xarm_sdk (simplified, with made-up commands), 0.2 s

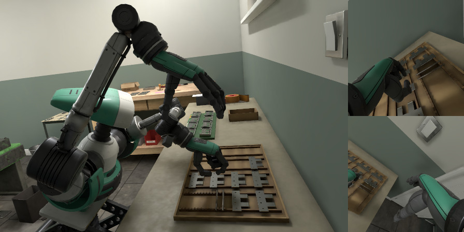R 554 -350 1174, -1 0 -100, 100 0 -1, 96, tips 15 -12 123, 21 106 124, 4 106 125, -13 107 122, -28 104 102. L 579 -140 910, 18 -3 -98, -98 2 -18, 3, tips 18 -34 106, 18 -61 108, 6 -43 74, -10 -40 66, -21 -39 60. Base. Camera 621 -866 1304, -19 95 -25, 98 17 -13
right.set_servo_cartesian([554.4, -350.4, 1173.5, -179.4, -0.1, 90.0])
right.set_gripper_position(850)
right.move_thumb(15.0, -12.0, 123.1)
right.move_index(21.1, 105.6, 124.2)
right.move_middle(4.0, 106.3, 125.3)
right.move_ring(-12.5, 106.7, 121.6)
right.move_little(-28.1, 104.4, 102.2)
left.set_servo_cartesian([578.7, -139.7, 909.7, -169.5, -1.7, -91.6])
left.set_gripper_position(28)
left.move_thumb(17.6, -33.7, 106.0)
left.move_index(18.5, -60.5, 108.2)
left.move_middle(6.3, -43.2, 74.2)
left.move_ring(-9.5, -40.4, 65.9)
left.move_little(-21.2, -39.2, 59.8)
base.move(0.0, 0.0, 0.0)

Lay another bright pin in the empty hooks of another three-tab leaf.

right.set_servo_cartesian([554.0, -350.3, 1174.1, -179.5, -0.1, 90.0])
left.set_servo_cartesian([581.4, -180.9, 902.5, -169.1, -1.5, -91.7])
left.set_gripper_position(29)
left.move_thumb(17.7, -33.3, 106.1)
left.move_index(18.2, -60.7, 108.1)
left.move_middle(6.3, -43.3, 73.5)
left.move_ring(-9.6, -40.4, 65.4)
left.move_little(-21.0, -39.3, 59.5)
